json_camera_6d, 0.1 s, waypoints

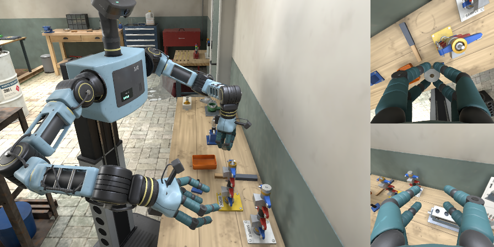R 47 186 594, 86 30 42, 26 44 -86, 43, tips 19 -30 131, 19 30 131, -19 30 131, -19 -30 131. L 162 88 1033, 0 88 48, -45 43 -78, 3, tips 19 9 130, 19 -10 130, -19 -10 130, -19 9 130. Base. Camera 800, -1 -89 -46
{"right": {"position": [0.047, 0.186, 0.594], "rotation": [0.436, -0.848, -0.300, 0.265, 0.440, -0.858], "gripper": 0.043, "thumb": [0.019, -0.030, 0.131], "index": [0.019, 0.030, 0.131], "middle": [-0.019, 0.030, 0.131], "ring": [-0.019, -0.030, 0.131]}, "left": {"position": [0.162, 0.088, 1.033], "rotation": [0.893, 0.214, -0.397, -0.451, 0.428, -0.783], "gripper": 0.003, "thumb": [0.019, 0.009, 0.130], "index": [0.019, -0.010, 0.130], "middle": [-0.019, -0.010, 0.130], "ring": [-0.019, 0.009, 0.130]}, "base": [0.000, 0.000, 0.000]}

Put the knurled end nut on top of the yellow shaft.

{"right": {"position": [0.046, 0.186, 0.594], "rotation": [0.441, -0.846, -0.300, 0.269, 0.444, -0.855], "gripper": 0.044, "thumb": [0.019, -0.030, 0.131], "index": [0.019, 0.030, 0.131], "middle": [-0.019, 0.030, 0.131], "ring": [-0.019, -0.031, 0.131]}, "left": {"position": [0.151, 0.111, 0.979], "rotation": [0.965, 0.111, -0.236, -0.261, 0.453, -0.852], "gripper": 0.000, "thumb": [0.018, 0.002, 0.128], "index": [0.020, 0.005, 0.122], "middle": [-0.018, 0.001, 0.126], "ring": [-0.018, -0.003, 0.125]}, "base": [0.000, 0.000, 0.000]}
